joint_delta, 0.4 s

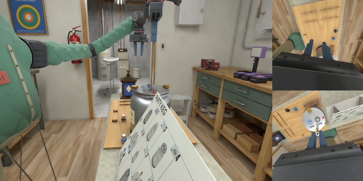R joints 120 13 -94 96 -61 90 -99, 655 165 1221, 0 0 -100, 0 -100 0, 12. L joints 84 80 -59 116 100 -113 -68, 591 526 1144, -1 0 -100, 97 -26 0, 30. Torso joints 604. Base. Camera 598 -499 1189, -2 96 -27, 100 2 1

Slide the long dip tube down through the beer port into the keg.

R474502473533470459515488 L500500500500500499500500 B500500500
